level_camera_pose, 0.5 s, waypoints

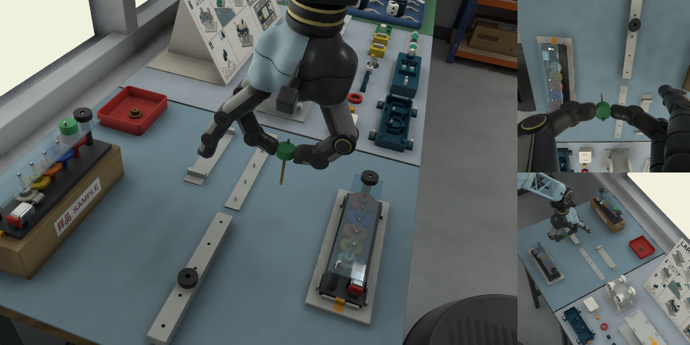R 62 361 448, -5 100 1, -94 -5 32, 18, tips 0 -23 157, 30 95 176, 0 19 159, -30 103 173. Camera 502, 5 66 75, 100 -8 0
R516590362495600501406495532018t500500500i500500500m500500500r500500500

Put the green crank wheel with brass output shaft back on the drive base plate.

R543590366496600501406495532004t500507497m500488495r500494502
